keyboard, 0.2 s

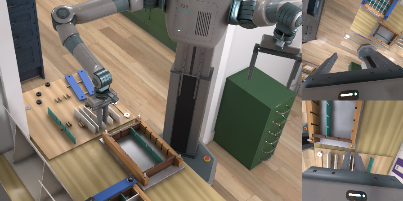R -133 1336 1395, 1 100 0, -79 0 -61, 16. L 488 866 1170, 0 100 0, -96 0 28, 128. Base. Camera 2320, 5 65 76, 100 -7 0

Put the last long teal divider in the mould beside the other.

R> a57 f4 w16
